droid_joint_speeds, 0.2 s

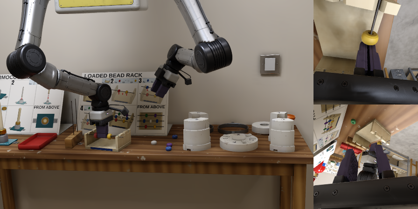R joints -30 26 -16 128 43 -79 75, 182 -155 1070, -5 52 -85, -77 -56 -30, 34. L joints -38 2 -32 101 -19 -68 111, 61 55 921, 0 -1 -100, -97 22 0, 2. Torso joints 696. Base. Camera -1476 -435 1379, 96 17 -21, 16 -99 -4

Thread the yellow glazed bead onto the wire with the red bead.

[0.00, 0.00, 0.00, 0.00, 0.00, 0.00, 0.00, 0.64, 0.02, -0.01, 0.01, -0.06, 0.00, 0.04, 0.00, 0.85, 0.001, 0.000, 0.000, 0.00]
